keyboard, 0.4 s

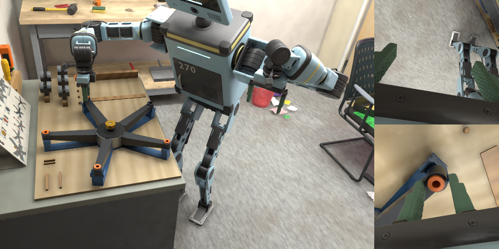R -377 829 1324, 0 100 0, -5 0 100, 36. L 349 655 1085, 0 100 0, -85 0 53, 110. Base. Camera 930, 5 58 81, 100 -9 0

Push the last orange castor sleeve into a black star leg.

R> a10 r49 w20
